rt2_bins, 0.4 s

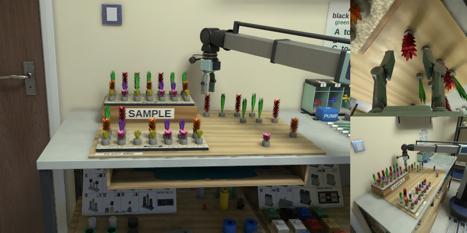R 529 -748 131, 0 0 -100, -70 -71 0, 48. Base. Camera 836 690 445, -11 -95 -29, -99 11 3

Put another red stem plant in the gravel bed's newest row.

0 128 128 98 128 128 128 127 128 128 128
